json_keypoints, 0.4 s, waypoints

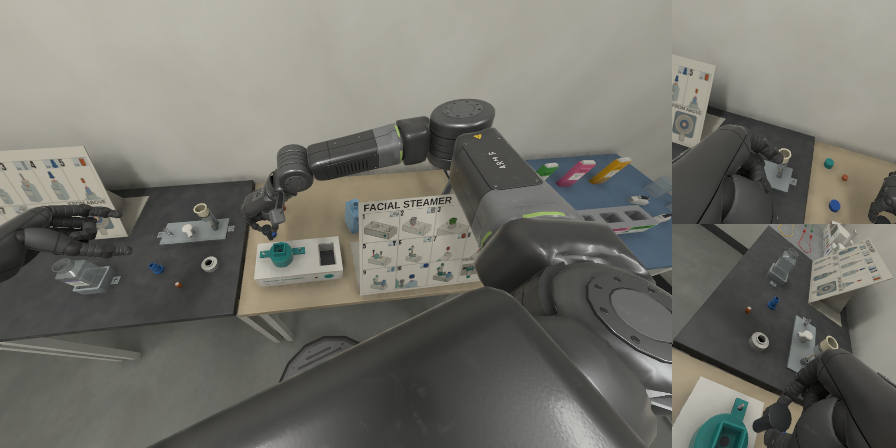R 441 12 198, 0 -1 -100, 45 89 -1, 12, tips 15 28 124, 15 65 126, 7 45 62, -10 43 56, -22 42 51. L 405 238 368, 18 -69 -70, -97 -25 0, 54, tips 16 0 125, 15 -93 126, 6 -44 74, -10 -40 66, -22 -39 59. Base. Head -23 54. Camera 60 -27 690, 53 -23 -81, -39 -92 0
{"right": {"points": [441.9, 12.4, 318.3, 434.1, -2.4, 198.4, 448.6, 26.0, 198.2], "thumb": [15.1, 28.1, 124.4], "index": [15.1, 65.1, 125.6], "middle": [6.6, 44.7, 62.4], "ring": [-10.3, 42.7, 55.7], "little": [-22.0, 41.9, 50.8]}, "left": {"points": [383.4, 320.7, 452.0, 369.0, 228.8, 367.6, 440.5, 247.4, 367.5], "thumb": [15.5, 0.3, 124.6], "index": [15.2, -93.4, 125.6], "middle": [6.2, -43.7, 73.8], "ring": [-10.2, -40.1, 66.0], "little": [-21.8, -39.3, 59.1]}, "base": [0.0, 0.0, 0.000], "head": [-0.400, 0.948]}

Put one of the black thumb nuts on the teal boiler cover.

{"right": {"points": [441.8, 47.3, 280.8, 440.8, 36.8, 160.9, 442.2, 56.7, 160.8], "thumb": [15.9, 40.0, 121.3], "index": [17.2, 54.0, 122.4], "ring": [-10.4, 43.0, 55.3], "little": [-21.3, 41.0, 51.4]}, "left": {"points": [383.8, 321.2, 453.7, 369.1, 229.2, 369.5, 441.0, 247.9, 369.3], "thumb": [15.5, 0.5, 124.6], "index": [15.2, -93.2, 125.6], "middle": [6.2, -43.7, 74.0], "ring": [-10.2, -40.1, 65.5], "little": [-21.6, -39.3, 59.1]}, "base": [0.1, -0.2, 0.000], "head": [-0.400, 0.947]}
